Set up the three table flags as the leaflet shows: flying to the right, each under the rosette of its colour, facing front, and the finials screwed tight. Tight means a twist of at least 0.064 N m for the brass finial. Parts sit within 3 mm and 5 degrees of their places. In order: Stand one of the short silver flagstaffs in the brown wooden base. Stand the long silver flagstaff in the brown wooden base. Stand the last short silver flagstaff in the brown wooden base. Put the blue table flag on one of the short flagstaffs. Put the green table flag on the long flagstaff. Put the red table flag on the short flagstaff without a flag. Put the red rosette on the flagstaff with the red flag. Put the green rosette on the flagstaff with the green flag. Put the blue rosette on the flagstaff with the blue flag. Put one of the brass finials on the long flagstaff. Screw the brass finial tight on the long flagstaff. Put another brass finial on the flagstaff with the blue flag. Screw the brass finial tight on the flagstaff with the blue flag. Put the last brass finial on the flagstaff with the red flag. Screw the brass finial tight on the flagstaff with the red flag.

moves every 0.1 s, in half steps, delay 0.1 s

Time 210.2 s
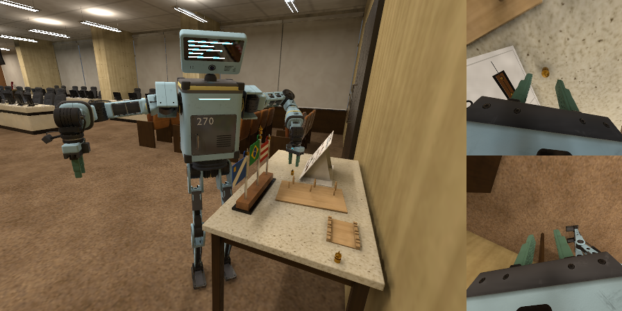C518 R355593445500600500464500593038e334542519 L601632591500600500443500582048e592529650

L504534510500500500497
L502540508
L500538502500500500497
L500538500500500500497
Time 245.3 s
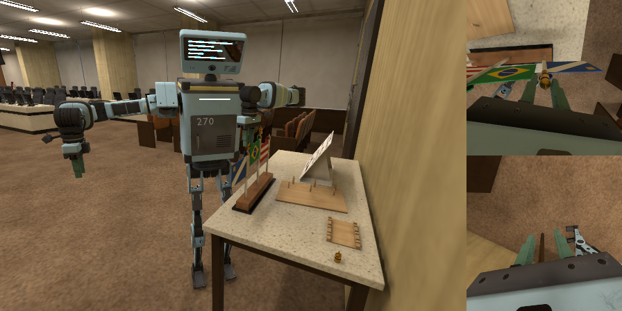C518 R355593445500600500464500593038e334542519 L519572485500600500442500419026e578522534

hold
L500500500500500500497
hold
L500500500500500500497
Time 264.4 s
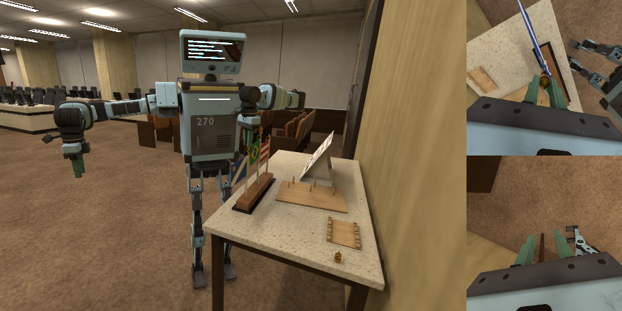C518 R355593445500600500464500593038e334543519 L518572485500600500460500592020e578527533

L500500500500608498500
L500500500500606500500
L500500500500596500500e502498502
L500500500500588500500
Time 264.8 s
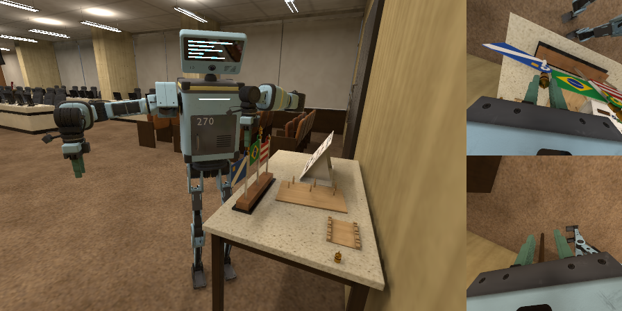C518 R355593445500600500464500593038e334543519 L518572485500600500537500593020e577528533

L500500500500582500500
L500500500500582500500
L500500500500582498500
L500500500500582498500
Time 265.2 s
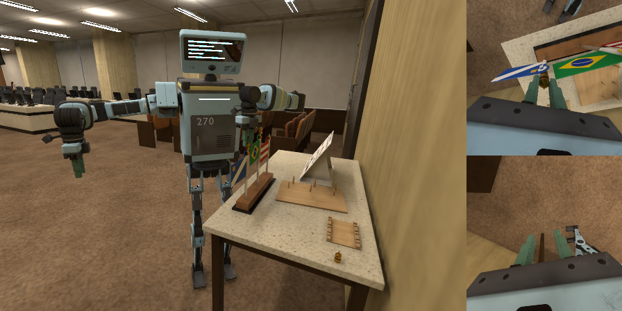C518 R355593445500600500464500593038e334543519 L518572485500600500588500547020e577529533

L500500500500580500500
L500500500500580500500
L500500500500580500500
L500500500500582500500
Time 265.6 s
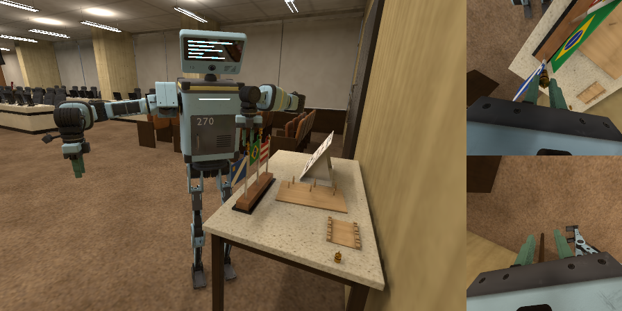C518 R355593445500600500464500593038e334543519 L518572485500600500599500489020e577530533

L500500500500582500500
L500500500500574500515
L500500500500546500514
L500500500500518500500
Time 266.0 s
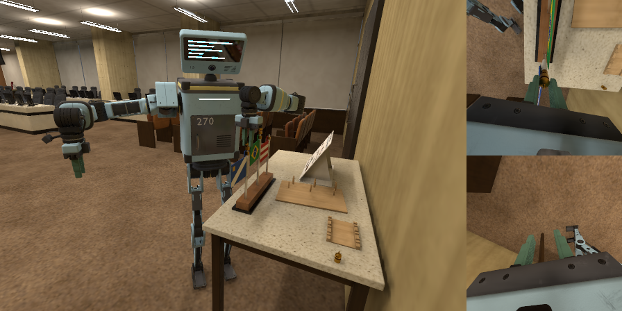C518 R355593445500600500464500593038e334543519 L518572485500600500579500438031e577531532

hold
hold
hold
L500484500
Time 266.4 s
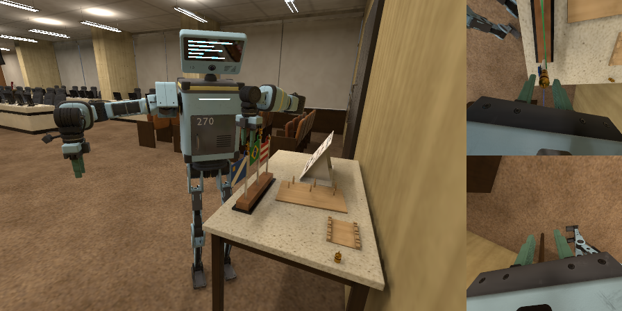C518 R355593445500600500464500593038e334543519 L518572485500600500576500435034e577531532

L500466500500498500500
L498448498500490500500
L496442496500478498500
L494452490500458500500e486460496
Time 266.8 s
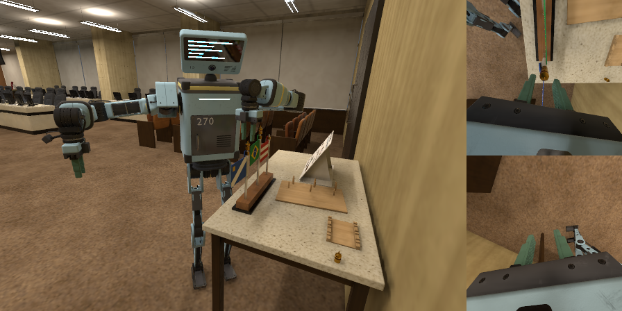C518 R355593445500600500464500593038e334543519 L518562485500600500581500442034e576525532

L490470484500440500500e486450498
L490478480500430500500e482456496
L490480480500428500500e480470494
L488480482500428500500
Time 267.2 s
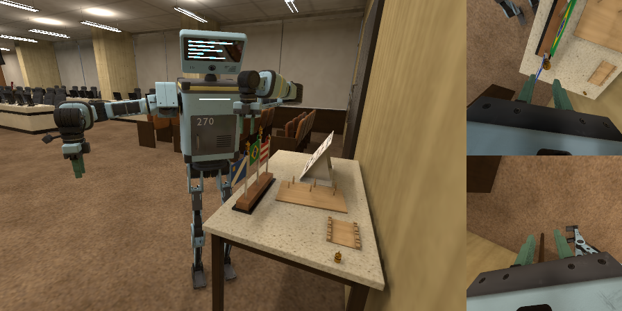C518 R355593445500600500464500593038e334543518 L516557481500600500598500481034e573518531

L488482482500428500500
L488484480500428500500
L490486482500428500500
L490494484500428500500
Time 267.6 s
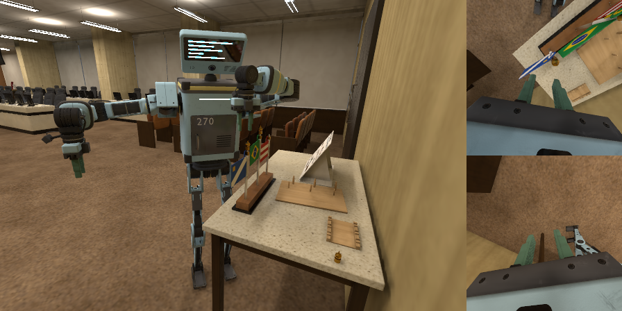C518 R355593445500600500464500593038e334543519 L514553477500600500591500541034e567513529

L492502484498426500505
L492514484498426500500
L492520486498428502500
L492524488500428502500
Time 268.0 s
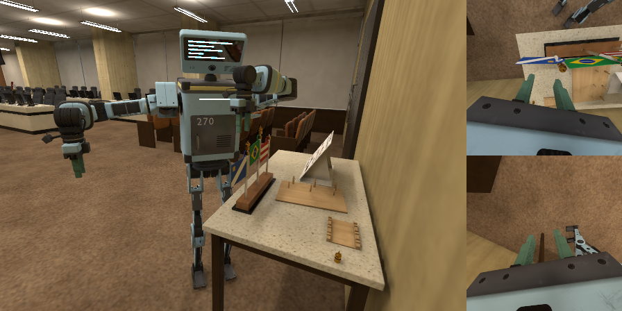C518 R355593445500600500464500593038e334543519 L512555474500600500557500582039e565513528

L494526488500426500500e492498496
L494526488500428500500
L492526488500428500504
L492526488500428500500
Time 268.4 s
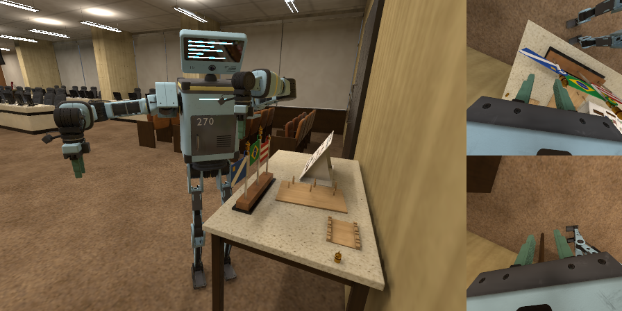C518 R355593445500600500464500593038e334542519 L511560471500600500512500599039e563513527

L494526488500428500500
L494526488500428500497
L492526488498426500500
L492526488498426500500
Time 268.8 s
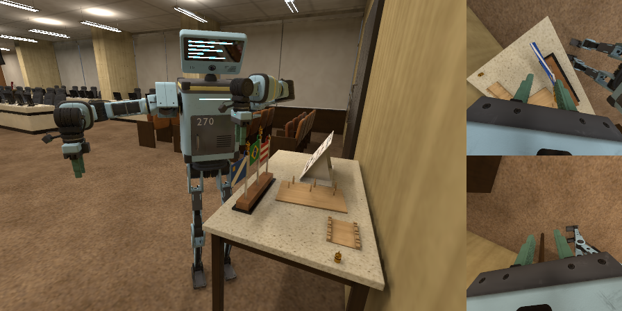C518 R355593445500600500464500593038e334542519 L509567468500600500452500588043e560515525

L494526488500428502507
L494524488500434502500
L494520490500444500500
L496512494500464500500
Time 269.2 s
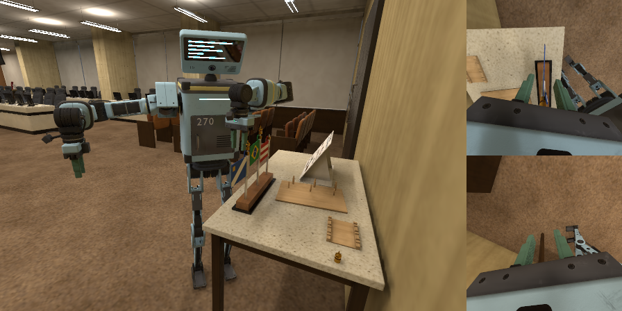C518 R355593445500600500464500593038e334542519 L508572466500600500417500555040e558516523

L498506498500484500500
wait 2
L500500500500500500500
hold
L500502498500500500494
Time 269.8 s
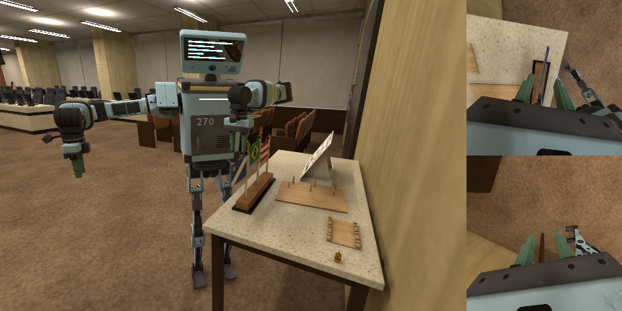C518 R355593445500600500464500593038e334542519 L508572465500600500413500549040e558517523

L498514494
L496526490500500500494
L494532488
L494534488500500500494
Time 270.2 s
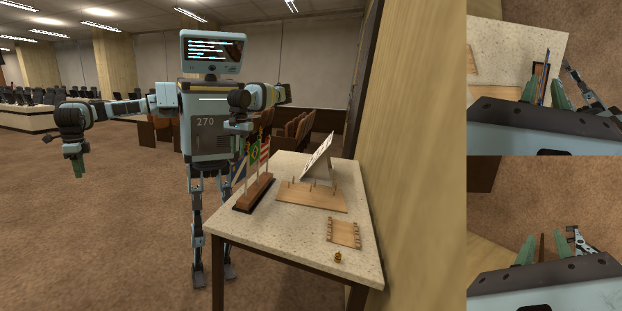C518 R355593445500600500464500593038e334542519 L507577463500600500413500549028e556519522

L496540492
L500540496498500500495
L500534500
L500524500500500500500
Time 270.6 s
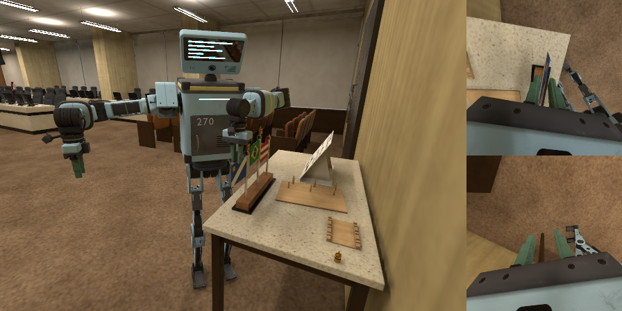C518 R355593445500600500464500593038e334542519 L507585462500600499413500549017e556524521

L500514500
hold
L500500500
L500500500500500500493
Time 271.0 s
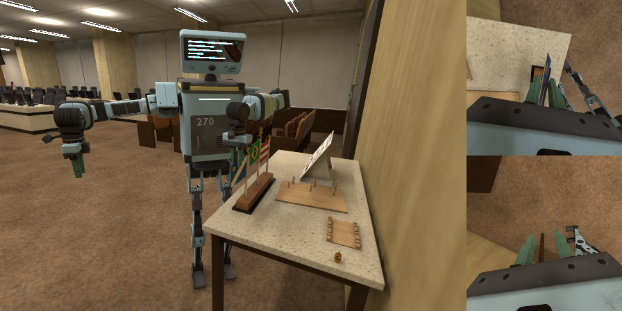C518 R355593445500600500464500593038e334542519 L507587462500600500413500549017e556525521

hold
hold
hold
L500500500500500500497
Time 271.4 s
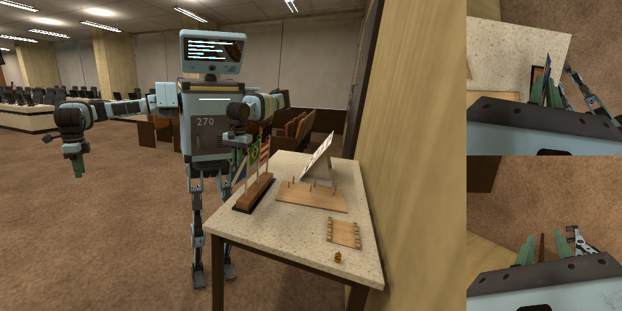C518 R355593445500600500464500593038e334542519 L507587462500600500413500549010e556525521

hold
hold
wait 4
L504500498500496500500
L506500496500492500500e500492502
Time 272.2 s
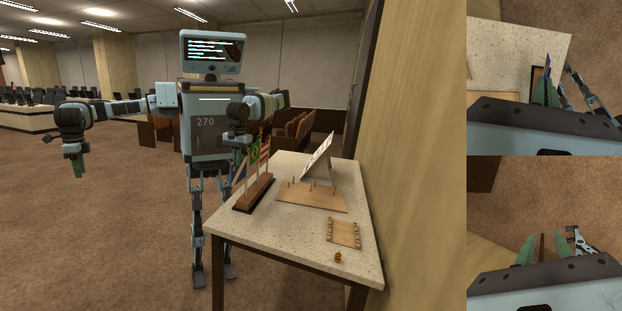C518 R355593445500600500464500593038e334542519 L507587462500600500413500549003e556525521

L508500496500492500500
L506498498500492500500
hold
L502500500500498500506
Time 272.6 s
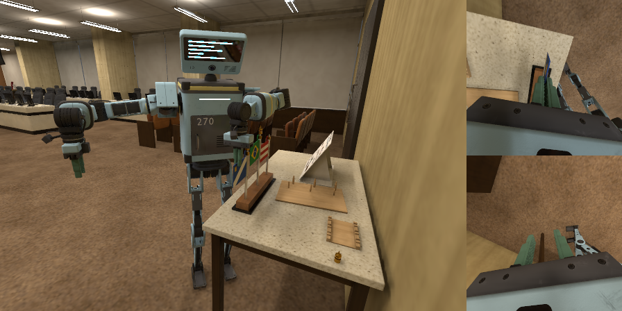C518 R355593445500600500464500593038e334542519 L508587462500600500410500543003e556524521

hold
hold
hold
L500500500500500500511
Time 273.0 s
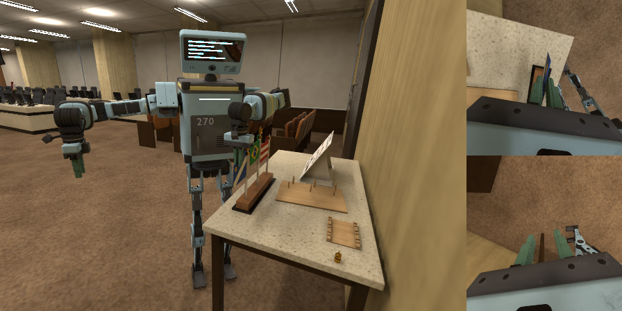C518 R355593445500600500464500593038e334542519 L508587462500600500410500543009e556524521

hold
hold
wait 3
L498502500
hold
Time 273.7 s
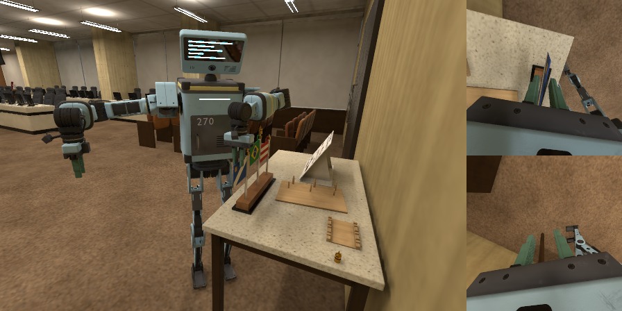C518 R355593445500600500464500593038e334542519 L508587462500600500410500543020e556524521

hold
hold
L500488502
L500472502
L500448500
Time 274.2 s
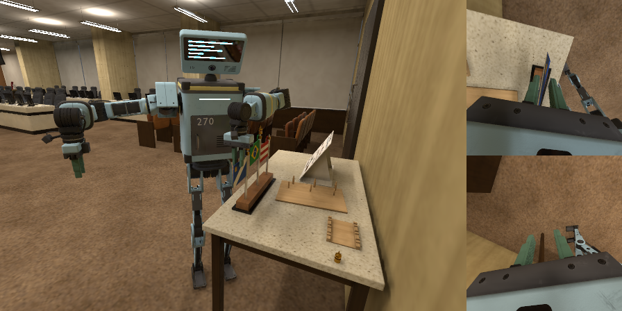C518 R355593445500600500464500593038e334542519 L508585462500600500410500543020e556522521

L502432500500500500504
L506424512
L514430528500500500526
L527446556
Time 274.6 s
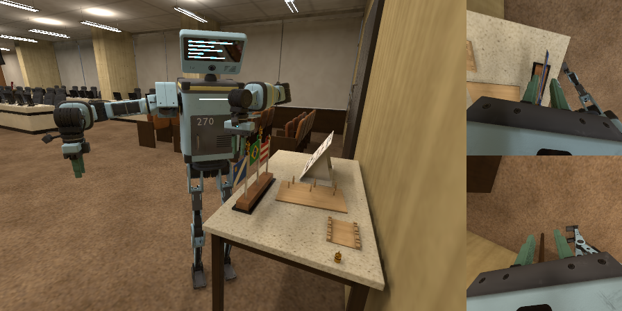C518 R355593445500600500464500593038e334542519 L508573463500600500410500543024e557517523

L539464578500500500512
L543474587
L539480580
L525490552
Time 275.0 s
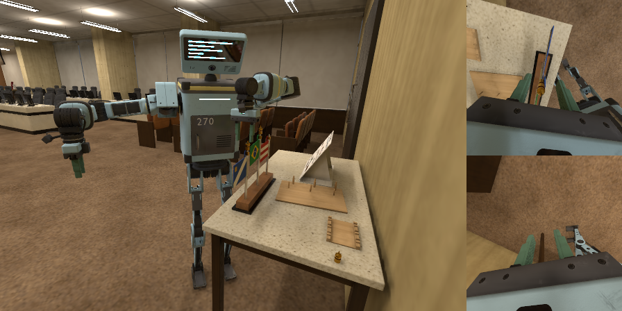C518 R355593445500600500464500593038e334542519 L516563480500600499410500543050e574510534

L510498522
L502500506
hold
L500500500
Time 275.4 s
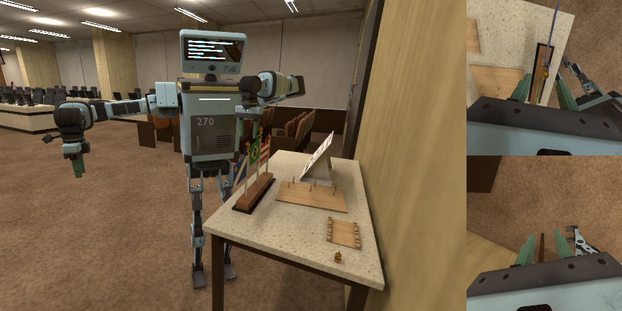C518 R355593445500600500464500593038e334542519 L518562485500600499410500543050e576509536

hold
L500504500500498500500
L502518498500486500500
L506534498502474500500
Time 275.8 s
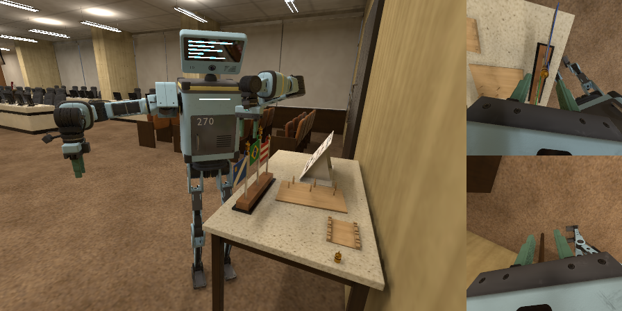C518 R355593445500600500464500593038e334542519 L518562485500600499409500542050e576509536

L506546498502474500500
L504554500500480500500
L502556500e502518496
L500554500
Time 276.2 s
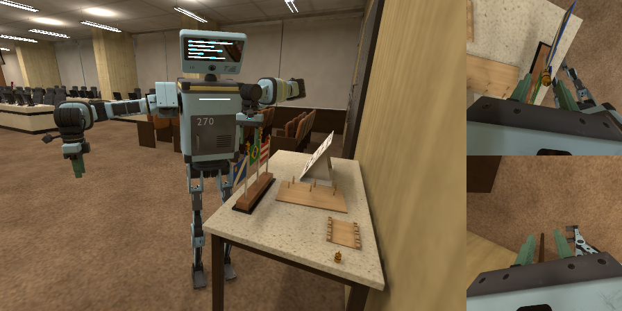C518 R355593445500600500464500593038e334542519 L520574485500600500403500525050e577514535

L500548498
L504542498
L508524498
L510508498
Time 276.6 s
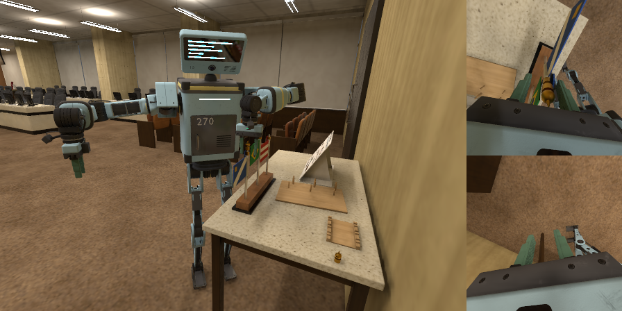C518 R355593445500600500464500593038e334543519 L520582485500600500403500525050e577518534

L510498498
L508498498
L504500498
hold
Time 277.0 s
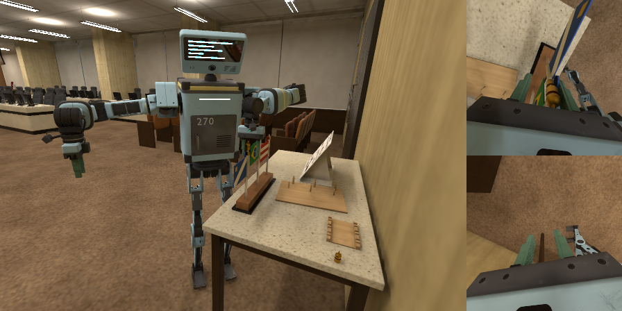C518 R355593445500600500464500593038e334542519 L522583484500600500403500525050e578518535

L500500498500506500500
L500500498500512500500
L500500498500516500500
L500500498500516500500
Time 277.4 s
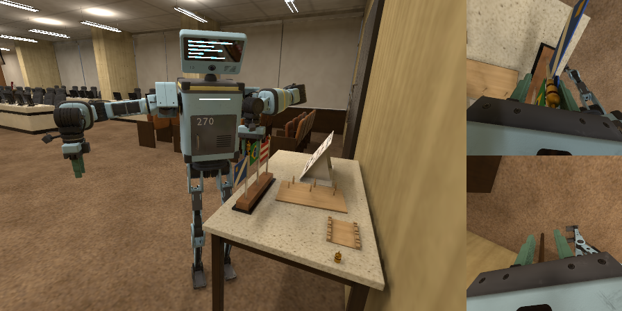C518 R355593445500600500464500593038e334543519 L522583484500600500405500531050e578519535

L498500498500516500500
L498500498500516500500
L500500498500510500500
L500500498500504500500
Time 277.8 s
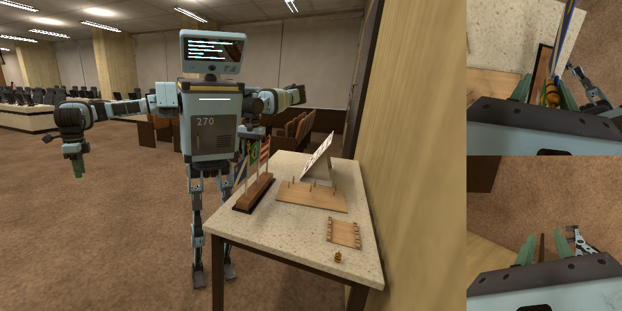C518 R355593445500600500464500593038e334543519 L522583484500600500409500542050e578519535

L498500500500502500500
L496500502
L490500506
L486500508
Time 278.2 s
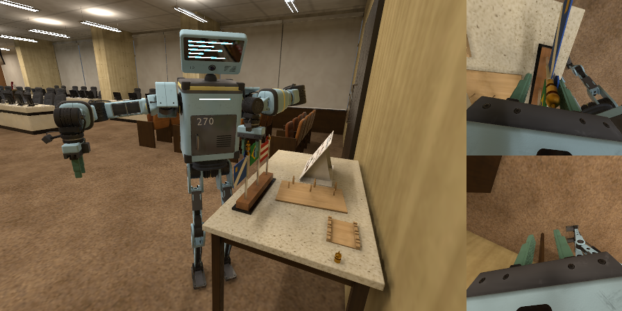C518 R355593445500600500464500593038e334543519 L521583484500600500410500543050e578519534

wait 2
L500500500
hold
L500498500
L500488500
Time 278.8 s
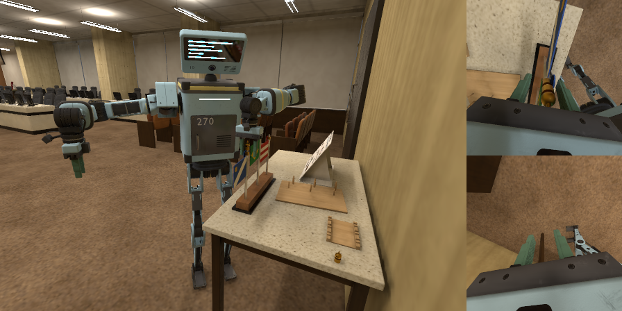C518 R355593445500600500464500593038e334543519 L520583485500600500410500543050e577519534

L500472500
L500448500
L500426502
L504414510
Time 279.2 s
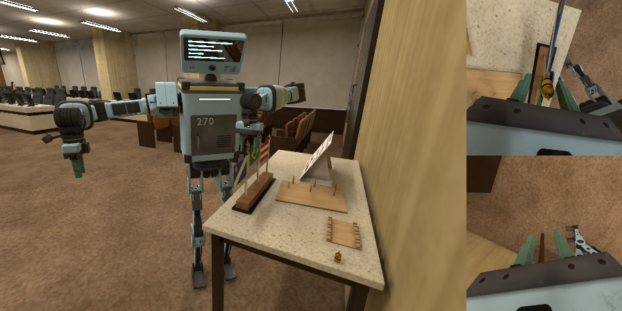C518 R355593445500600500464500593038e334543519 L519577485500600500410500543050e577516535

L510412522500498498503e508452524
L519424544e522454538
L529448562500496500494
L533494568500496500500
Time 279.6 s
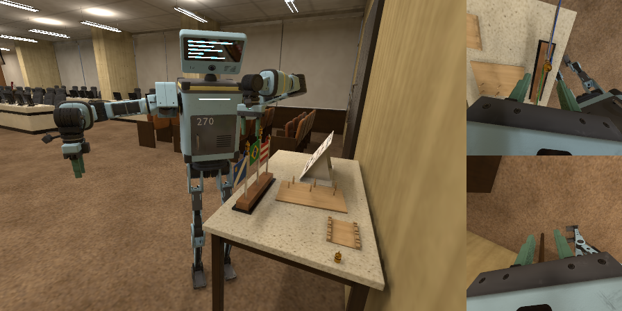C518 R355593445500600500464500593038e334543519 L521559490500600500409500542053e579507540

L529536562500496500493
L518538540
L508518516502498500500
hold
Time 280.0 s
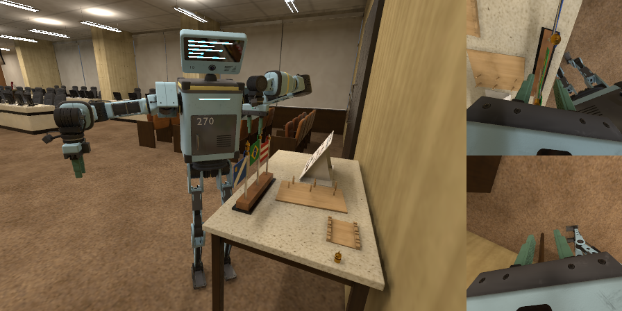C518 R355593445500600500464500593038e334543519 L527562503500600499408501540040e588508549

hold
hold
hold
hold
L500500500
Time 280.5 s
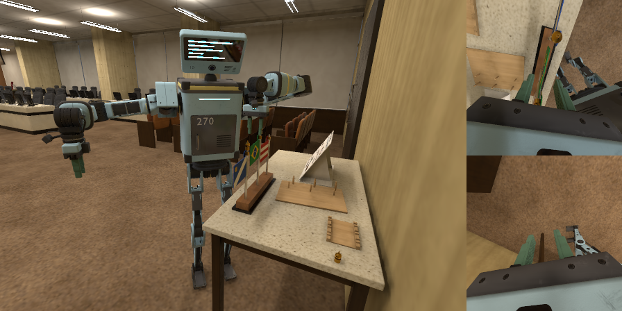C518 R355593445500600500464500593038e334543519 L527562503500600500408500539040e588508549

hold
L500498500
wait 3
L500520500500500500493
L500538502
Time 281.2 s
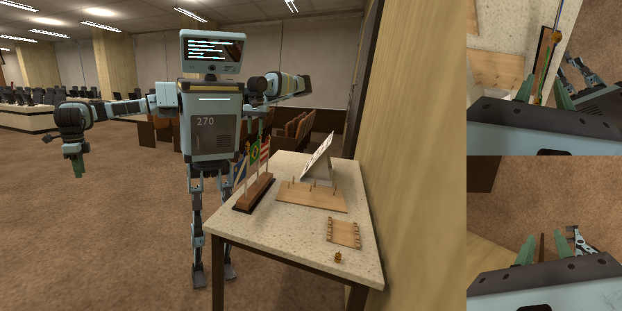C518 R355593445500600500464500593038e334543519 L527562503500600500408500539040e588509549

L502546504500500500494
L502546504500500500494
L500546504500500500494
L500546504500500500493
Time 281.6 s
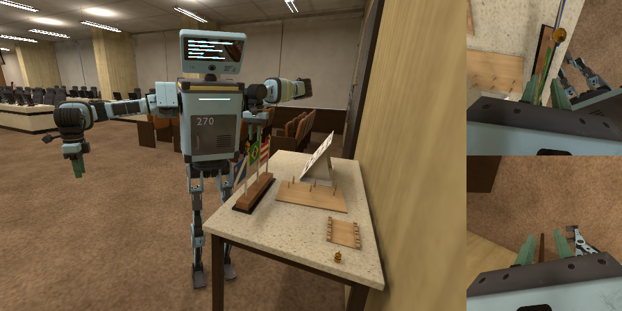C518 R355593445500600500464500593038e334543519 L527573504500600500408500539024e589514548

L500544502
L500544500500500500496e502514496
L498534500
L500522500
